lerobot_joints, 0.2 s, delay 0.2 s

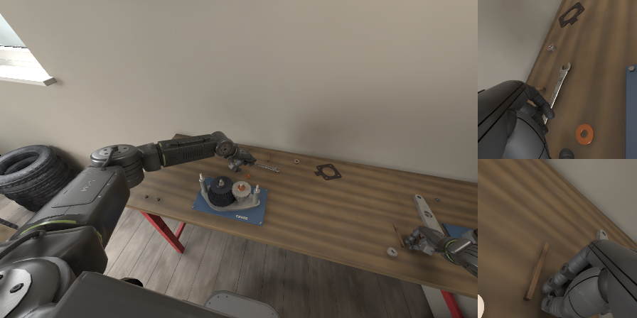R joints 73 86 -111 97 43 -23 59, 439 -497 833, 0 0 -100, 98 -21 0, 4, tips 12 29 105, 20 44 106, 5 48 105, -8 34 53, -17 33 48. L joints 69 35 -88 79 77 -40 -3, 597 103 872, 0 0 -100, -68 74 0, 25, tips 14 -13 91, 13 -65 91, 5 -37 62, -8 -34 55, -17 -33 50. Torso joints 755. Base. Camera 131 18 1427, 67 16 -72, 23 -97 0
{"right_j1.pos": 72.5, "right_j2.pos": 86.3, "right_j3.pos": -110.8, "right_j4.pos": 97.2, "right_j5.pos": 42.5, "right_j6.pos": -23.3, "right_j7.pos": 58.9, "right_grip.pos": 5, "right_thumb_x.pos": 12.1, "right_thumb_y.pos": 29.1, "right_thumb_z.pos": 104.9, "right_index_x.pos": 19.9, "right_index_y.pos": 43.8, "right_index_z.pos": 106.0, "right_middle_x.pos": 5.5, "right_middle_y.pos": 48.1, "right_middle_z.pos": 105.4, "right_ring_x.pos": -8.0, "right_ring_y.pos": 34.1, "right_ring_z.pos": 52.7, "right_little_x.pos": -17.4, "right_little_y.pos": 33.0, "right_little_z.pos": 47.7, "left_j1.pos": 69.2, "left_j2.pos": 35.4, "left_j3.pos": -87.9, "left_j4.pos": 79.3, "left_j5.pos": 76.9, "left_j6.pos": -39.9, "left_j7.pos": -3.3, "left_grip.pos": 31, "left_thumb_x.pos": 13.8, "left_thumb_y.pos": -13.4, "left_thumb_z.pos": 90.9, "left_index_x.pos": 13.3, "left_index_y.pos": -65.1, "left_index_z.pos": 91.2, "left_middle_x.pos": 5.3, "left_middle_y.pos": -36.7, "left_middle_z.pos": 62.2, "left_ring_x.pos": -7.9, "left_ring_y.pos": -34.2, "left_ring_z.pos": 55.4, "left_little_x.pos": -17.4, "left_little_y.pos": -32.9, "left_little_z.pos": 49.8, "t1.pos": 755.5, "forward.pos": 0.0, "left.pos": 0.0, "turn_left.pos": 0.0}

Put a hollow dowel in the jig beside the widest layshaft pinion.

{"right_j1.pos": 74.7, "right_j2.pos": 88.9, "right_j3.pos": -109.0, "right_j4.pos": 101.0, "right_j5.pos": 47.1, "right_j6.pos": -26.3, "right_j7.pos": 53.1, "right_grip.pos": 0, "right_thumb_x.pos": 13.3, "right_thumb_y.pos": 38.4, "right_thumb_z.pos": 102.2, "right_index_x.pos": 19.8, "right_index_y.pos": 43.6, "right_index_z.pos": 104.9, "right_middle_x.pos": 5.3, "right_middle_y.pos": 45.7, "right_middle_z.pos": 104.1, "right_ring_x.pos": -8.0, "right_ring_y.pos": 34.1, "right_ring_z.pos": 50.0, "right_little_x.pos": -17.4, "right_little_y.pos": 33.1, "right_little_z.pos": 45.2, "left_j1.pos": 67.8, "left_j2.pos": 32.5, "left_j3.pos": -88.2, "left_j4.pos": 76.2, "left_j5.pos": 76.3, "left_j6.pos": -38.7, "left_j7.pos": -3.9, "left_grip.pos": 30, "left_thumb_x.pos": 13.3, "left_thumb_y.pos": -13.1, "left_thumb_z.pos": 91.0, "left_index_x.pos": 13.0, "left_index_y.pos": -65.1, "left_index_z.pos": 91.1, "left_middle_x.pos": 5.3, "left_middle_y.pos": -36.6, "left_middle_z.pos": 61.7, "left_ring_x.pos": -7.9, "left_ring_y.pos": -34.2, "left_ring_z.pos": 55.6, "left_little_x.pos": -17.2, "left_little_y.pos": -32.9, "left_little_z.pos": 49.8, "t1.pos": 755.4, "forward.pos": 0.0, "left.pos": 0.0, "turn_left.pos": 0.0}
